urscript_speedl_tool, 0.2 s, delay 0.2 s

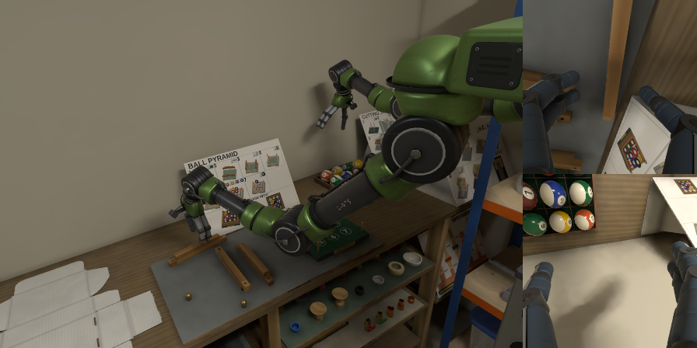R 276 452 1400, -35 94 -1, -77 -30 -56, 126, tips 0 -75 146, 12 74 147, -12 74 147. L -266 653 942, 0 100 0, -61 0 79, 66, tips 0 42 146, 12 -41 146, -12 -41 146. Base. Camera 741, -3 43 90, 100 8 0

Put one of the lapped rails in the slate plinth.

speedl(in_tool([0.000, 0.000, 0.000, 0.00, 0.00, 0.00]), a=5) # right
rq_move(0) # right
set_thumb([0.000, 0.000, 0.000]) # right
set_index([0.000, 0.000, 0.000]) # right
set_middle([0.000, 0.000, 0.000]) # right
speedl(in_tool([0.006, 0.004, 0.017, 0.00, 0.00, 0.00]), a=5) # left
rq_move(127) # left
set_thumb([0.000, -0.021, 0.000]) # left
set_index([0.000, 0.021, 0.001]) # left
set_middle([0.000, 0.021, 0.001]) # left
set_base([0.000, 0.000, 0.00])
